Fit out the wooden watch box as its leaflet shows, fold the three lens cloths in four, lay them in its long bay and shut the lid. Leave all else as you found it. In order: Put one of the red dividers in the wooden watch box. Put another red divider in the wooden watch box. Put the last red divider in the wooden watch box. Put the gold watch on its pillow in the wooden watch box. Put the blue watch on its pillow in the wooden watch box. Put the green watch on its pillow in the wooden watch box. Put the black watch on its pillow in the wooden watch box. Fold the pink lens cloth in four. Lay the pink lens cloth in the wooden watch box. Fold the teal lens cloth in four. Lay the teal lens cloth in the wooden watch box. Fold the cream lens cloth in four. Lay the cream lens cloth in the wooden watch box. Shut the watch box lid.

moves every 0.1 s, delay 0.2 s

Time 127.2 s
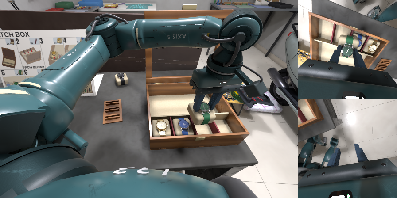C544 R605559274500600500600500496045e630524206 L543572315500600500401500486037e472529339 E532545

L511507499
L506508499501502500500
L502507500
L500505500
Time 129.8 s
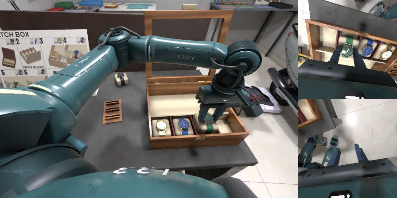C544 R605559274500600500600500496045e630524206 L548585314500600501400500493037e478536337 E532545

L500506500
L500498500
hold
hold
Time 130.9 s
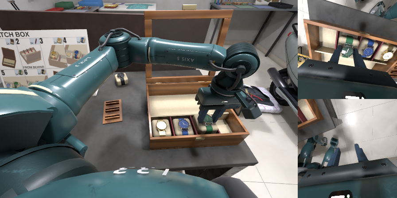C544 R605559274500600500600500496045e630524206 L548586314500600501400500493037e478536337 E532545

L500504499
L500504500
L500504500
L500503500
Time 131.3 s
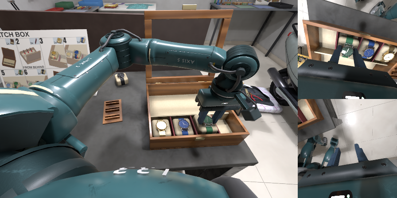C544 R605559274500600500600500496045e630524206 L549588314500600501400500493037e478537337 E532545

L500503500
L500503500
L500504500
L500504500
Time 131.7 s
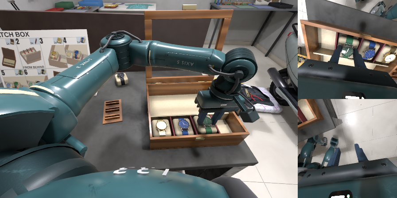C544 R605559274500600500600500496045e630524206 L549589314500600501400500493037e478538337 E532545

L500503500
L500503500
L500503500
L500504500
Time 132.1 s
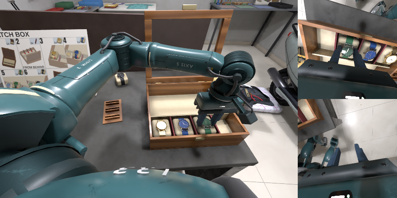C544 R605559274500600500600500496045e630524206 L549591314500600501400500493037e478538337 E532545

L500504500
L500504500
L500500500
hold
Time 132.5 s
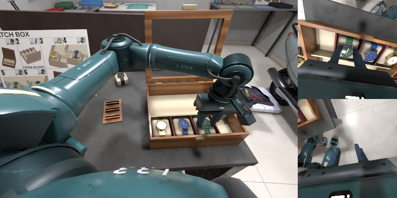C544 R605559274500600500600500496045e630524206 L549592314500600500400500493037e478539337 E532545

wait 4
L500500500500500500514
L500500500500500499508
hold
hold
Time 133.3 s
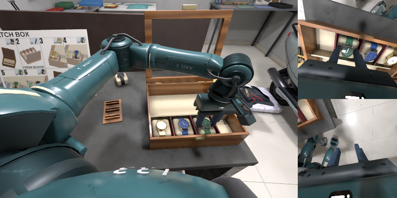C544 R605559274500600500600500496045e630524206 L549592314500600501400500493044e478539337 E532545

hold
hold
L499490500
L498479500500500500504
L493472502
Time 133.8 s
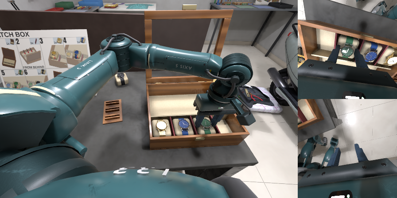C544 R605559274500600500600500496045e630524206 L549592314500600500400500493045e478539337 E532545

L487471503500499501500
L476477505500498501500
L467486507500498500500
L460493508499498500500
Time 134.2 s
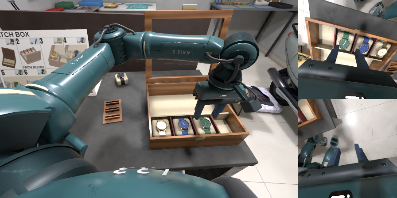C544 R605559274500600500600500496045e630524206 L545580314500600501400500492049e475534338 E532545

L456496509499497500503
L455497509500497501500
L454498509500498501496
L454498509500498501500
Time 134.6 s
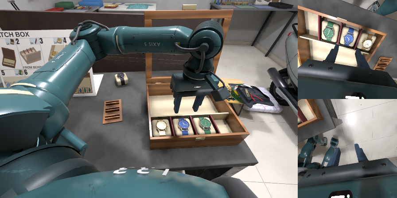C544 R605559274500600500600500496045e630524206 L527577318501600500401501488052e459533341 E532545

L454498509500497501500
L455497509500497501500
L455498510499497500500
L455498510499497500500
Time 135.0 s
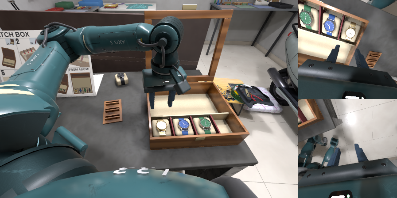C544 R605559274500600500600500496045e630524206 L507576321500600500401500484048e438534339 E532545

L455498509500498501505e452498478
L457497511500498501500
L459498514500497501500
L466500521500497501497
